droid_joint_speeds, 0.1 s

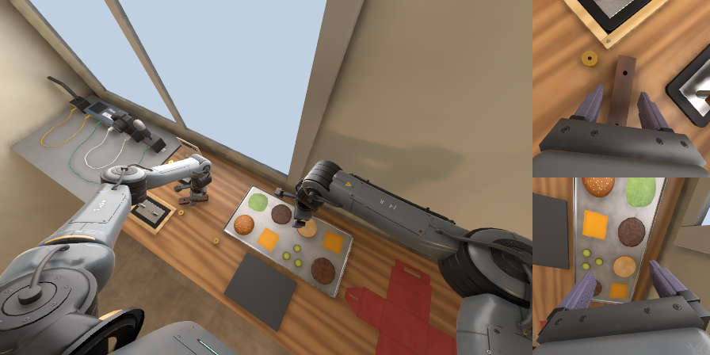R joints 88 7 -106 88 -69 -2 -120, 459 25 249, 3 7 -100, 94 34 5, 94. L joints 47 48 -87 56 -72 -28 49, 348 543 29, -30 39 -87, 79 61 0, 62. Torso joints 713. Base. Camera 217 31 908, 42 23 -88, 47 -88 0

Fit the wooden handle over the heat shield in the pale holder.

[0.00, -0.01, 0.00, 0.00, 0.00, 0.00, 0.00, 0.00, -0.03, -0.04, -0.01, -0.10, 0.07, 0.03, -0.07, 0.77, 0.000, 0.000, 0.000, 0.00]
